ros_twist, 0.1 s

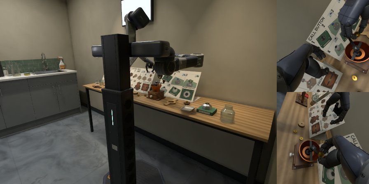R 547 63 222, -2 4 -100, 61 79 2, 16, tips 14 31 124, 23 63 125, 6 62 124, -10 42 56, -22 42 51. L 613 220 264, 0 0 -100, -76 65 0, 36, tips 15 -21 124, 23 -72 126, 7 -72 125, -10 -40 66, -21 -39 59. Base. Camera -741 -614 473, 78 57 -27, 59 -81 -3

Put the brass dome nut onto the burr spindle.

right_twist: {linear: {x: 0.005, y: 0.135, z: -0.052}, angular: {x: 0.00, y: 0.00, z: 0.00}}
right_gripper: {position: 0.001}
right_thumb: {thumb_x: 0.000, thumb_y: 0.000, thumb_z: 0.000}
right_index: {index_x: 0.000, index_y: 0.000, index_z: 0.000}
right_middle: {middle_x: 0.000, middle_y: 0.000, middle_z: 0.000}
right_ring: {ring_x: 0.000, ring_y: 0.000, ring_z: 0.000}
right_little: {little_x: 0.000, little_y: 0.000, little_z: 0.000}
left_twist: {linear: {x: 0.000, y: 0.005, z: -0.001}, angular: {x: 0.00, y: 0.00, z: 0.00}}
left_gripper: {position: 0.036}
left_thumb: {thumb_x: 0.000, thumb_y: 0.000, thumb_z: 0.000}
left_index: {index_x: 0.000, index_y: 0.000, index_z: 0.000}
left_middle: {middle_x: 0.000, middle_y: 0.000, middle_z: 0.000}
left_ring: {ring_x: 0.000, ring_y: 0.000, ring_z: 0.000}
left_little: {little_x: 0.000, little_y: 0.000, little_z: 0.000}
cmd_vel: {linear: {x: 0.000, y: 0.000}, angular: {z: 0.00}}
